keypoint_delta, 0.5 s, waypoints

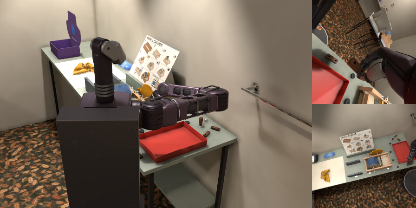R -54 791 1323, -13 94 30, -91 0 -41, 13, tips 12 25 105, 19 50 106, 6 51 105, -8 36 47, -19 35 43. Base. Camera 963, 1 47 88, 100 -1 0

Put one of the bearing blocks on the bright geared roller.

R501500501488501494512501504t502514496i499492497m499494497r500500500l500500500 B568589443
